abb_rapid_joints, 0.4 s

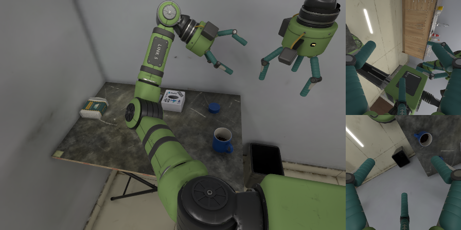R joints 133 3 -98 72 -48 98 -110, 410 48 1209, 0 0 -100, 0 100 0, 102. L joints 73 42 -26 79 -62 103 74, 496 175 1203, -4 -86 -51, 46 -47 75, 102. Torso joints 719. Camera -28 231 1514, 66 18 -73, 21 -98 -5
T_ROB_R: MoveAbsJ [132.7,2.9,-97.8,72.4,-47.7,98.2,-110.5], vmax, fine, tool0;
T_ROB_R: g_MoveTo 101.9;
T_ROB_L: MoveAbsJ [73.1,41.6,-26.5,78.5,-62.4,103.3,74.2], vmax, fine, tool0;
T_ROB_L: g_MoveTo 102.0;
Set_torso [718.8];

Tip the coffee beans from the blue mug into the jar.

T_ROB_R: MoveAbsJ [132.8,2.9,-97.8,72.1,-47.6,98.4,-110.6], vmax, fine, tool0;
T_ROB_R: g_MoveTo 102.0;
T_ROB_L: MoveAbsJ [90.2,39.9,-62.6,86.5,-75.9,105.3,63.1], vmax, fine, tool0;
Set_torso [717.4];
